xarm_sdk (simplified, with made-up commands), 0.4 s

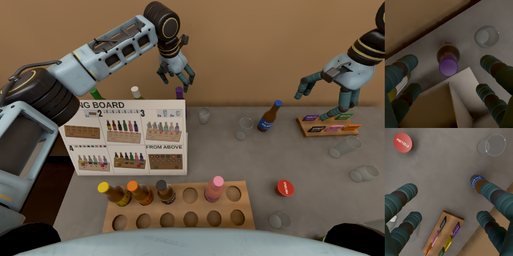R 424 -332 1124, -5 10 -99, 87 49 1, 66, tips 18 -41 131, 19 41 131, -19 41 131, -19 -41 131. L 593 50 1049, 16 -10 -98, -51 -86 0, 65, tips 19 41 131, 19 -40 131, -19 -41 131, -19 41 131. Base. Head 0 57. Camera 125 -2 1468, 54 0 -84, 0 -100 0
right.set_servo_cartesian([423.5, -332.0, 1123.8, 179.5, -6.6, 119.2])
right.set_gripper_position(500)
right.move_thumb(18.3, -40.7, 130.9)
right.move_index(18.6, 41.2, 131.4)
right.move_middle(-18.6, 41.2, 131.4)
right.move_ring(-18.6, -40.7, 131.1)
left.set_servo_cartesian([592.7, 50.2, 1048.6, 179.9, -10.8, -30.8])
left.set_gripper_position(495)
left.move_thumb(18.8, 40.7, 130.9)
left.move_index(18.6, -40.5, 131.1)
left.move_middle(-18.6, -40.8, 131.1)
left.move_ring(-18.6, 40.8, 131.0)
base.move(0.0, 0.0, 0.0)
head.move(0.1, 57.3)

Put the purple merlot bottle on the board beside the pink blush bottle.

right.set_servo_cartesian([423.2, -331.3, 1124.3, 179.6, -6.5, 119.2])
right.set_gripper_position(501)
right.move_index(18.6, 41.0, 131.4)
right.move_middle(-18.6, 41.5, 131.4)
right.move_ring(-18.6, -41.0, 131.1)
left.set_servo_cartesian([593.8, 49.7, 1040.4, 180.0, -11.5, -30.1])
left.move_thumb(18.8, 40.8, 131.0)
left.move_index(18.6, -40.8, 131.1)
left.move_middle(-18.6, -41.2, 131.1)
left.move_ring(-18.6, 41.1, 131.0)
base.move(-0.1, 0.1, 0.0)
head.move(0.2, 57.2)
